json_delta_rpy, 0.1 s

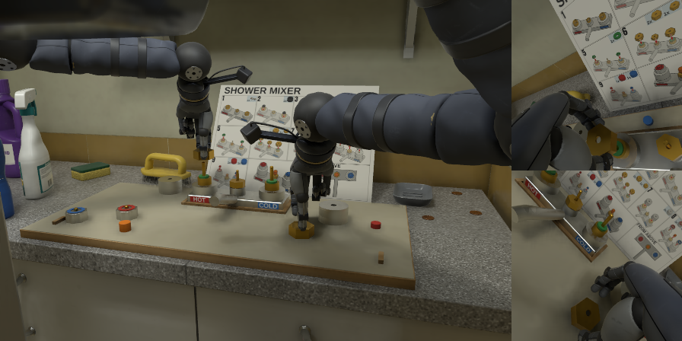R 459 -162 55, 0 1 -100, 98 19 0, 54, tips 15 12 124, 24 81 126, 7 82 125, -10 40 66, -21 39 59. L 611 80 135, 0 0 -100, -93 -36 0, 35, tips 15 -21 124, 24 -71 125, 6 -71 125, -11 -42 56, -22 -42 51. Camera -262 -254 335, 94 23 -26, 23 -97 -1

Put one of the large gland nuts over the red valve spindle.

{"left": {"position": {"x": -0.3, "y": 0.4, "z": -1.3}, "grip": 0.22}}
